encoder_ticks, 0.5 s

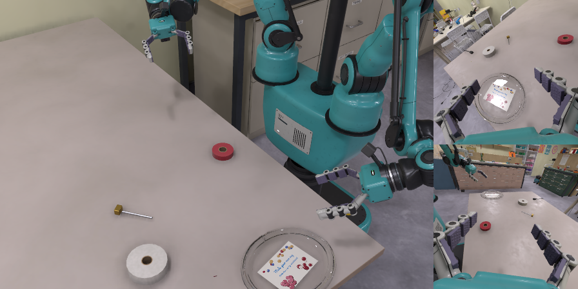R joints 48 23 144 71 115 88, 411 -273 1002, 35 89 -29, 91 -39 -11, 116. L joints 57 29 151 62 100 78, 429 384 920, 64 -61 -46, -73 -68 -10, 116. Torso joints 68. Camera 1048 814 1669, -46 -62 -64, -80 60 0
2595,2312,3683,2861,3360,3052,116,2698,2379,3763,2755,3182,2938,116,68

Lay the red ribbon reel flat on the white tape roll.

2594,2300,3667,2861,3359,3052,116,2698,2365,3747,2754,3182,2938,116,19
